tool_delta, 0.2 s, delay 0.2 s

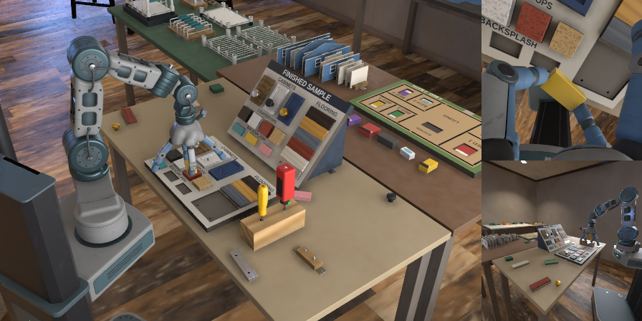R -174 999 1391, 0 100 0, 27 0 -96, 54, tips 0 -37 157, 109 0 149, 0 37 157, -109 0 149. Base. Camera 1137, -1 58 82, 100 1 0

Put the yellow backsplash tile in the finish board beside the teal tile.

R463421548500500472485t500504499i500500500m500495498r500500500 B500500500
